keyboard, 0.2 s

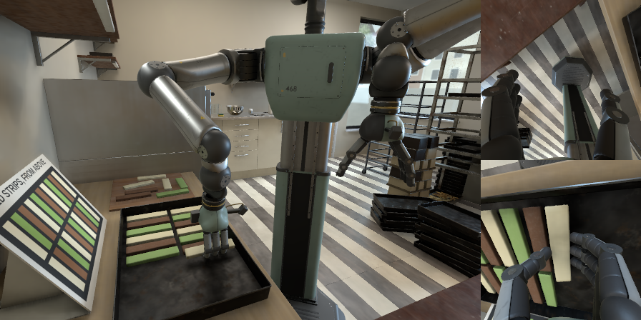R -77 431 626, -8 98 20, 38 21 -90, 28, tips 0 -23 144, 23 22 146, 0 22 146, -23 23 146. L 330 196 588, 0 100 0, -96 0 27, 126, tips 0 76 145, 23 -74 147, 0 -74 147, -23 -74 147. Base. Camera 472, 0 27 96, 100 -2 0

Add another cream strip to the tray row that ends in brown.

R> f3 x15 thumb 0 -1 1
